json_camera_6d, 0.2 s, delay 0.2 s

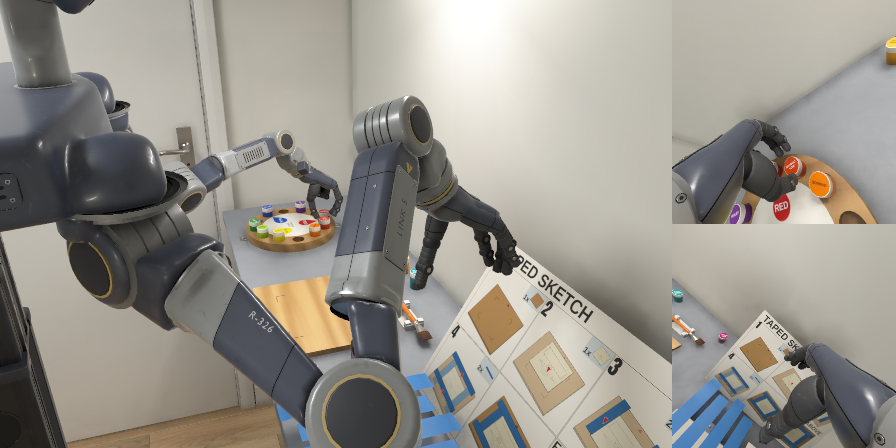R 162 61 748, 2 91 41, 90 -20 39, 96, tips 15 -12 123, 21 106 124, 4 106 125, -13 107 122, -28 104 102. L -32 -31 1530, 2 90 43, -92 19 -36, 33, tips 15 -24 124, 24 -72 125, 6 -71 125, -11 -43 56, -22 -42 51. Base. Camera 673, -2 -91 -41
{"right": {"position": [0.162, 0.061, 0.748], "rotation": [-0.433, -0.365, 0.825, 0.901, -0.197, 0.386], "gripper": 0.096, "thumb": [0.015, -0.012, 0.123], "index": [0.021, 0.106, 0.124], "middle": [0.004, 0.106, 0.125], "ring": [-0.013, 0.107, 0.122], "little": [-0.028, 0.104, 0.102]}, "left": {"position": [-0.032, -0.031, 1.530], "rotation": [0.402, 0.383, -0.832, -0.915, 0.190, -0.355], "gripper": 0.033, "thumb": [0.015, -0.024, 0.124], "index": [0.024, -0.072, 0.125], "middle": [0.006, -0.071, 0.125], "ring": [-0.011, -0.043, 0.056], "little": [-0.022, -0.042, 0.051]}, "base": [0.000, 0.000, 0.000]}

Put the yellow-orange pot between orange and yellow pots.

{"right": {"position": [0.162, 0.061, 0.748], "rotation": [-0.433, -0.365, 0.824, 0.901, -0.198, 0.386], "gripper": 0.096, "thumb": [0.015, -0.012, 0.123], "index": [0.021, 0.106, 0.124], "middle": [0.004, 0.106, 0.125], "ring": [-0.013, 0.107, 0.122], "little": [-0.028, 0.104, 0.102]}, "left": {"position": [0.018, -0.037, 1.465], "rotation": [0.533, 0.348, -0.772, -0.846, 0.241, -0.475], "gripper": 0.042, "thumb": [0.015, -0.018, 0.124], "index": [0.024, -0.075, 0.125], "middle": [0.006, -0.076, 0.125], "ring": [-0.010, -0.041, 0.064], "little": [-0.022, -0.040, 0.057]}, "base": [0.000, 0.000, 0.000]}
